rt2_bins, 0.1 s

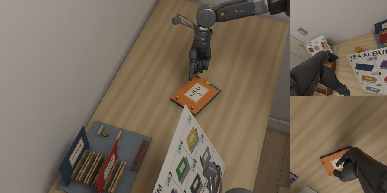R 388 -506 79, 33 81 -48, -16 -45 -88, 3, tips 15 34 124, 16 59 126, 6 43 74, -10 40 66, -21 39 59. L 588 171 318, 0 0 -100, -100 0 0, 96, tips 15 12 123, 21 -106 124, 4 -106 125, -13 -107 122, -28 -104 102. Base. Camera 649 405 1116, -6 -63 -78, -99 13 -2

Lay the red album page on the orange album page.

0 141 138 131 121 116 134 247 128 128 128 128 128 128 128 128 128 128 128 128 128 128 128 128 128 128 128 128 128 0 128 128 128 128 128 128 128 128 128 128 128 128 128 128 128 128 128 128
